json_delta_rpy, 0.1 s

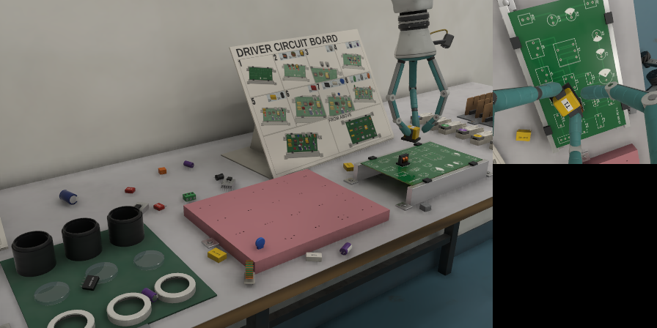R 284 -647 108, -17 6 -98, -32 94 12, 29, tips 0 -24 199, 13 7 197, -21 13 200. Base. Camera 81 426 457, 46 -80 -38, -87 -50 0

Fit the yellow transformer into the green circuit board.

{"arm": {"position": {"x": -9.4, "y": -6.6, "z": -6.8}, "rotation": {"roll": -0.2, "pitch": 0.5, "yaw": -3.5}, "grip": 0.08}}
